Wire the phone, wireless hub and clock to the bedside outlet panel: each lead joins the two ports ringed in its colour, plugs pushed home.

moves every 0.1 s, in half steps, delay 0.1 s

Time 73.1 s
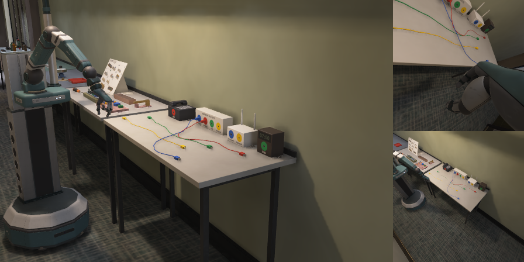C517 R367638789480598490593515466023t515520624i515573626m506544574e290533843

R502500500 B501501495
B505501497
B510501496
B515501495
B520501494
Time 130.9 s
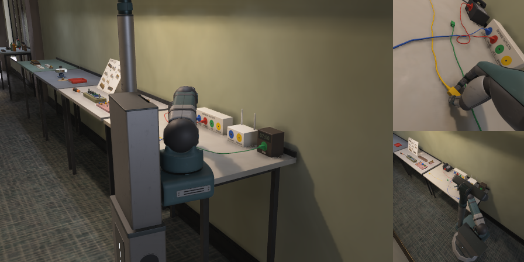C517 R483668741490598486515516598006t515532624i516563625m506544567e485585636

R496502502500468484500t501504499i500497499
R496502500500468484500i500496499
R498502500500468484500i500497499
R498502500502468484500i500496499
R496502502504468483500t500505499
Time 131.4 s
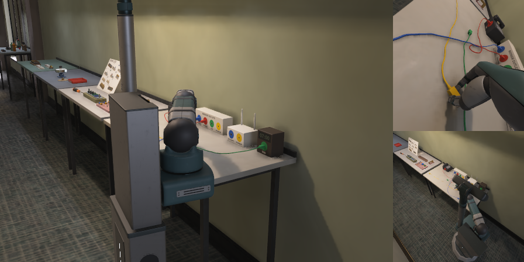C517 R483668742511598486487516598006t516532624i515563625m506544567e484590636

R497502506504468483500m500500499
R497502508506468483500
R495502511506468483500
R494502513508468483500
R496504513510470483500
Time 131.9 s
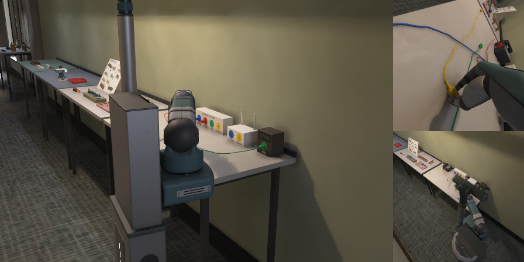C517 R483667745530595496461516591006t516532624i515562625m506544567e482590636

R495502511510470483500
R495502507512470480500
R495504505514472480500
R494504503516474482500
R496504500518474482500
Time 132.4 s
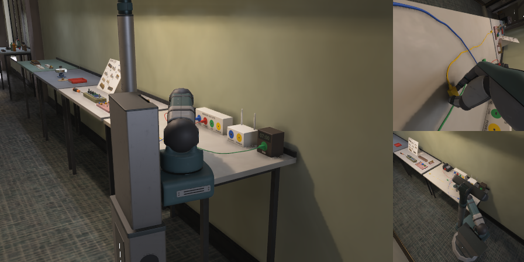C517 R482668748544588517439516578006t516532624i515562625m506544567e480586636

R496504499518474480500
R496504499520476479500
R496506499522478481500
R496506499524480481500
R496506499522484483500
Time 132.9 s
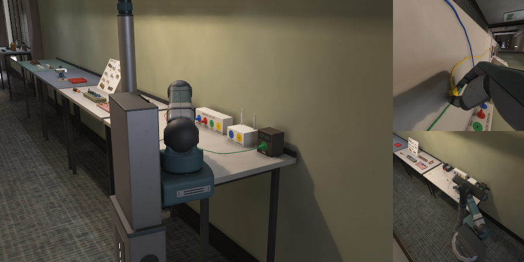C517 R481668749553573543426516565006t516532624i515562625m506544567e479578634

R498504498518486486500
R500504498513490488500
R500502498507496495500
hold
hold
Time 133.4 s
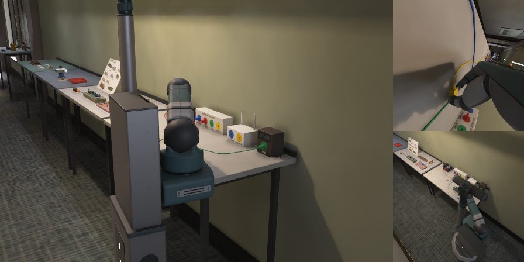C517 R480668749555559559421516559006t515532624i515562625m506544567e479576634

Rt500507498i501495499
R504500500t501513496i502490497
R515484504498502500500t501517494i502486495m500501498
R529466508498504500500i502485495
R546444510496506500500t501514496i502487496m500501497
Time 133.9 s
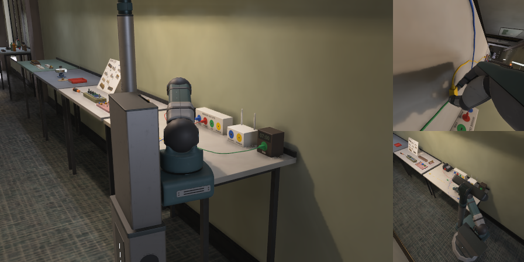C517 R482667749556559558421516559005t515533624i516562625m506544566e479575633

R558430509494508499500t501508498i501492497
R569426503492508497500t501506499i501493498
R578432492488508498500
R583448471481508496500t501507498
R585472453475506495500i501493498
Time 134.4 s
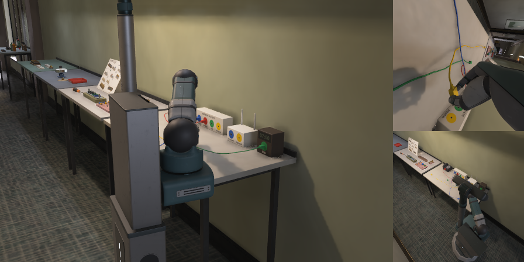C517 R498650750560562550426522563006t515533624i515562625m506545563e486566631

R584500445475508497500t501509498i501492498
R586522447478508499500t502511497i502490497
R589540457482510498500t501509498i501491498m500500499
R589550471486510500500t501507498i501493498
R588546491492510499500
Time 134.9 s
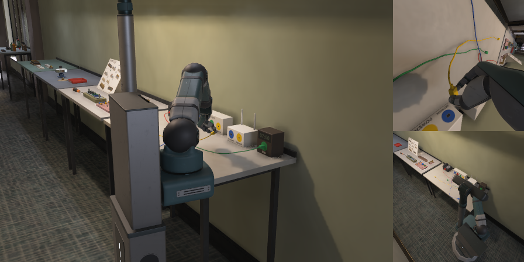C517 R521651737565569532431537562005t515533624i516562625m506545563e495561628

R584534510496510500500
R571520517498510500500
R555510519498506500500t501509497i501491497
R538502517500504500500t501507498i501493498
R528500513t501508498i501492498
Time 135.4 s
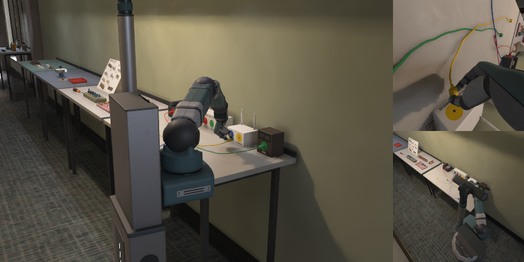C517 R541660738567570522436540566005t515533624i515562625m506545562e504576631

R515498506t501507498i501493498
R504498503502500500500
hold
R500500500500500500500
hold
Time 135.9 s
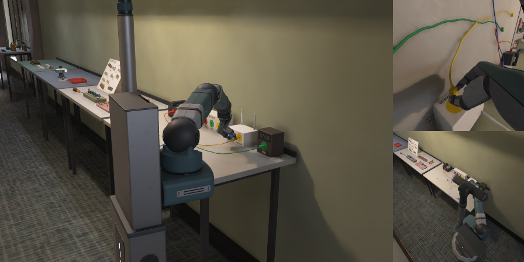C517 R545660740568570522438540567006t515533624i515562625m506545562e505581632

hold
R506502503502506504500
R511502509505512505500
R511502509504508503500
R509500507
R508500503500502500500
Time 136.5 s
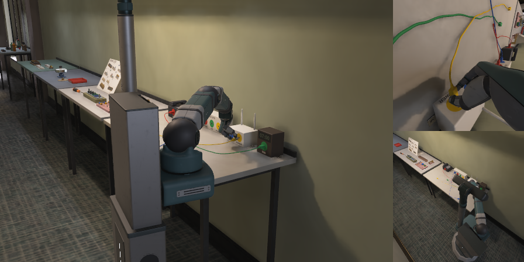C517 R547660741567572520440537571006t515533624i515562625m506545562e506584632

R506500503
hold
Rt501509498i501491498
Rt501511497i502490497
Rt501512496i502488496
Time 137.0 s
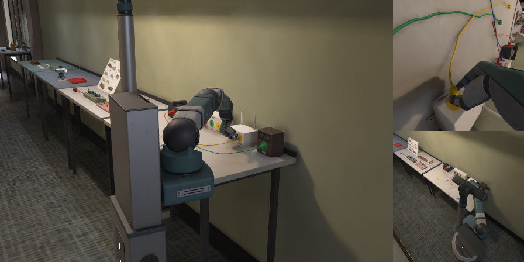C517 R547660742567572519441536572006t516533624i515562625m506545562e507587632

Rt502517494i503483494m500500501
R502500500t503527489i505474489
Rt504533485i506468484
R506498499
R508496501t503533484
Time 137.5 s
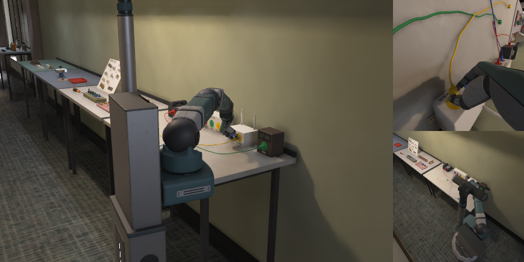C517 R548660742567572519441536572003t516535624i515561625m506545563e507586632

R510496501i507467483
R512498500502502500500
R512498502
R514496502500502500500
R518496502
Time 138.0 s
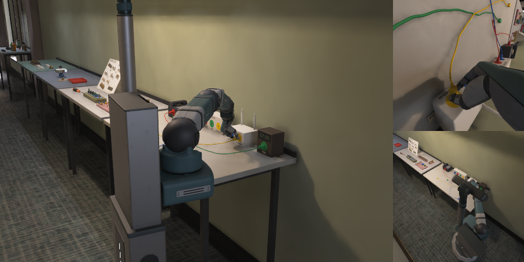C517 R549659742567572519441536572003t517536624i515562625m506545563e507587632

R520498501
R522498501502502500500
R522498499t503531485
hold
R520498498
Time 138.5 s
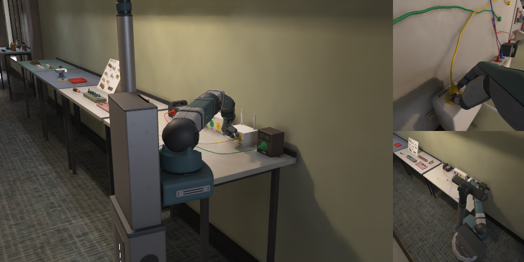C517 R550659743567572518442536573002t517536623i515562625m506545563e508590632

hold
hold
hold
R510500501t501517494i503482494
R504502503500500500500t500499500i500499500
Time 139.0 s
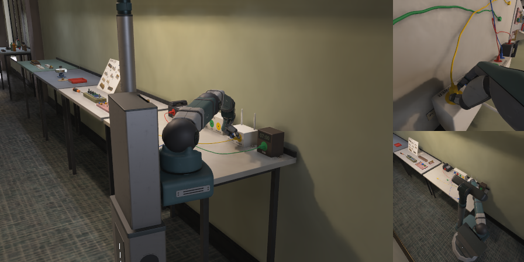C517 R550659743567572518442536573003t516536623i515562625m506545563e508590632

R504502503t500498500i500502500
R504502503t500497500i499504500
Rt499492500i499507500m500500502
R502502500t498490500i500507500m500501504
R500502500t497489500i500502500m500500505
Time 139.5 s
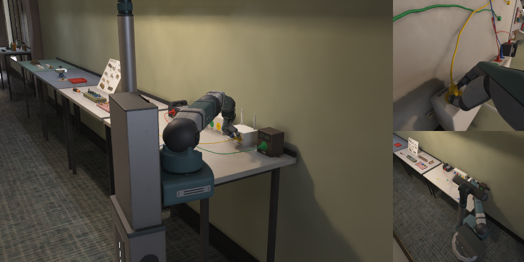C517 R550659743567572518441536573010t518531623i515568625m506545564e508593632

Rt496490501m500500506
R498494500502498500500t496487501i500503500m500499505
R488474500t496488501
R471454496500496500500t496489500m500500502
R452444486501502506500t498496500m500500502
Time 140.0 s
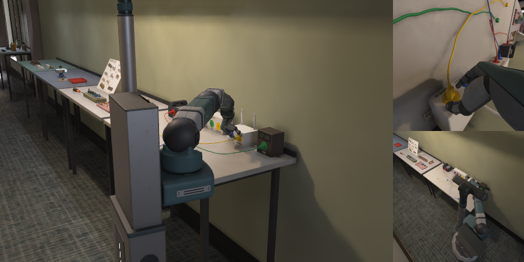C517 R548656743567572519441536572027t514516624i515572625m506544571e507588632

R441446477504510514500t501504500
R442458471504518520500t502506500
R447470466505526524500t502506500m500499501
R449478466505528526500
R449478466503528526500
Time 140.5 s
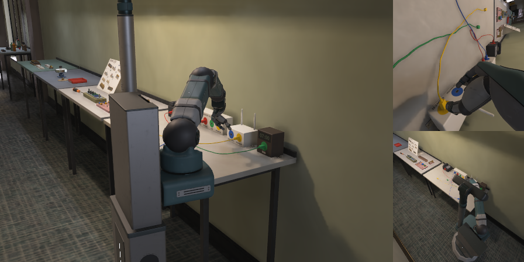C517 R533645736558581513448524582024t515519624i515573625m506544573e501564628

R452480468503528524500m500500501
R454482467505528524500
R453484466503528526500
R455484465503528524500
R458488467503528524500
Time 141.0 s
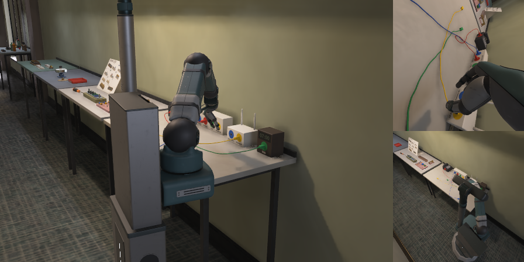C517 R519640726539592504468510594023t515520624i515573625m506544574e496550621

R456490467503528524500
R455492465503528526500
R455496465503528524500
R455502465503528524500
R455504465503528526500
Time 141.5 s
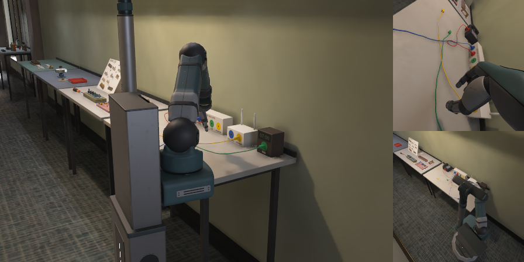C517 R507638717517598500492502600023t515520624i515573625m506544574e492541614

R455508465501528526500
R455512463501528524500
R455516463501528524500
R455518461501528526500
R455522461501528526500
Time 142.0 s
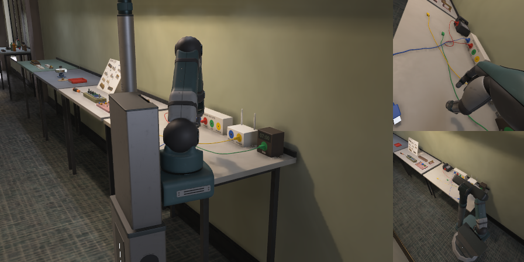C517 R494642707493600500519501598023t515520624i515573625m506544574e489535609

R453528464501526524500
R451532464501526524500
R453534462501528526500
R453540460501528526500
R453542462499526526500
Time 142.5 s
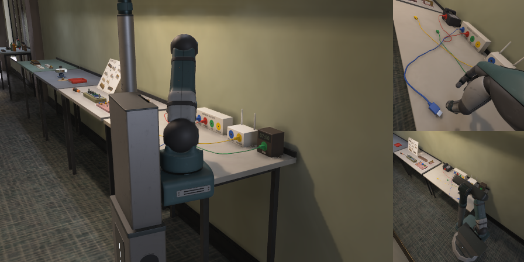C517 R480650696470595507543507590023t515520624i515573625m506544574e485533607

R457540465499522522500
R464534472500518518500
R480520484499510510500
hold
R498500498
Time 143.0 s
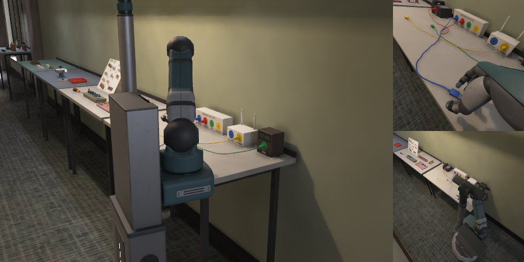C517 R471658690457589512555515582023t515520624i515573625m506544574e481535609

R498500500500500500500
R500500500
R502502502t500504500i500496500
R509514511500502500500t500503500i500497500m500500499
R515526520502506502500t500504500i500496500m499500500
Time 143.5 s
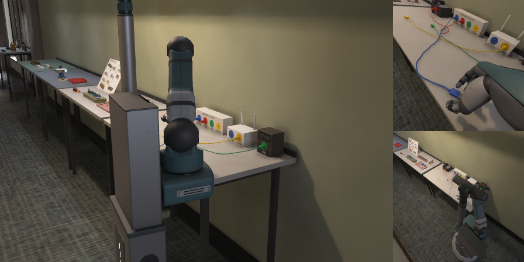C517 R471659690457589512556516582021t515522624i515572625m506544574e481535609

R512532519m500500499
R507534511t500505499i500495499m500500497
R504530503500502500500t500501500i500498500m501500500
R502522502t500504499i500496499m500500499
R502512500t500501500i500499500m500500502
